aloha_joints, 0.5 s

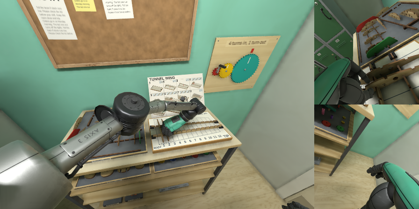R joints 80 106 -125 119 -163 18 -115, 301 -432 791, 0 0 -100, 100 0 0, 96, tips 15 -12 123, 21 106 124, 4 106 125, -13 107 122, -28 104 102. L joints 90 -6 -115 42 93 -114 167, 509 82 912, -2 15 -99, 50 -85 -14, 4, tips 15 -33 124, 16 -60 125, 7 -44 72, -10 -39 63, -22 -40 56. Torso joints 300. Base. Head 15 30. Camera 118 24 1374, 79 23 -56, 27 -96 -2
[1.573, -0.111, -2.007, 0.731, 1.621, -1.994, 2.918, 0.04, 0.015, -0.033, 0.124, 0.016, -0.060, 0.125, 0.007, -0.044, 0.072, -0.010, -0.039, 0.063, -0.022, -0.040, 0.056, 1.401, 1.850, -2.182, 2.082, -2.850, 0.309, -2.010, 1.00, 0.015, -0.012, 0.123, 0.021, 0.106, 0.124, 0.004, 0.106, 0.125, -0.013, 0.107, 0.122, -0.028, 0.104, 0.102, 0.300, 0.000, 0.000, 0.000, 0.270, 0.531]

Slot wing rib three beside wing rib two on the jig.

[1.619, -0.096, -2.001, 0.771, 1.648, -2.020, 2.927, 0.05, 0.015, -0.033, 0.124, 0.015, -0.060, 0.125, 0.007, -0.044, 0.074, -0.010, -0.040, 0.066, -0.021, -0.039, 0.059, 1.402, 1.850, -2.183, 2.082, -2.851, 0.309, -2.010, 1.00, 0.015, -0.012, 0.123, 0.021, 0.106, 0.124, 0.004, 0.106, 0.125, -0.013, 0.107, 0.122, -0.028, 0.104, 0.102, 0.300, 0.000, 0.000, 0.000, 0.269, 0.531]
